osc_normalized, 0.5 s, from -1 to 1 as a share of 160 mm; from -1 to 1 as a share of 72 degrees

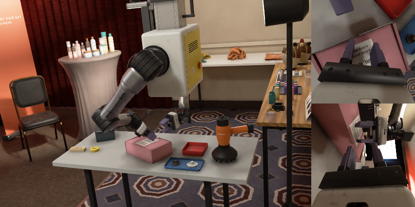R 203 -296 119, 45 88 -16, 7 14 99, 40. L 244 -210 97, -59 -36 -73, -54 84 2, 40. Base. Camera -485 1476 830, 36 -89 -28, -93 -35 -11

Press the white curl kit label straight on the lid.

[-0.034, -0.067, 0.110, 0.001, 0.002, 0.001, -0.71, 0.078, 0.046, 0.380, 0.000, 0.000, 0.000, -0.71, 0.000, 0.000, 0.000]
